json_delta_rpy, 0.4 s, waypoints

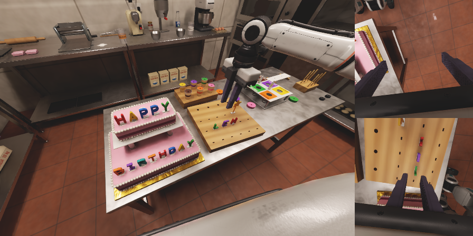R 477 -330 201, -1 1 -100, -100 -8 1, 30. L 392 411 320, 0 1 -100, 0 100 1, 128. Base. Head -15 48. Camera 146 -20 546, 65 -17 -74, -26 -97 0

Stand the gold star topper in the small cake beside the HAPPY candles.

{"right": {"position": {"x": 68.4, "y": -134.3, "z": -54.9}, "rotation": {"roll": -0.6, "pitch": -0.3, "yaw": -1.0}}, "left": {"position": {"x": 0.1, "y": -0.1, "z": 0.5}}, "head": {"pan": -0.1, "tilt": 0.0}}
